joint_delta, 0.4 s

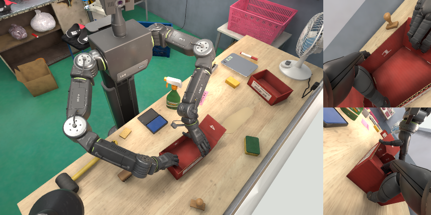R joints 73 40 -85 70 125 -53 -80, 592 -141 40, 15 18 -97, 2 98 19, 46, tips 13 14 104, 17 72 105, 3 72 105, -11 70 102, -23 68 93. L joints 100 13 -119 83 67 -55 82, 600 9 64, -7 0 -100, -100 3 7, 81, tips 13 32 88, 18 -111 89, 3 -111 91, -10 -111 88, -26 -106 69. Torso joints 767. Base. Camera 838 -388 919, -47 39 -79, 63 77 0

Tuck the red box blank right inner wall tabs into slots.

R451554531584477608442485t500508499i500491500m500493500r500494500l499496499 L496499493504476505519500t500493506i500507505m500500500r500500500l500500500 B500500500
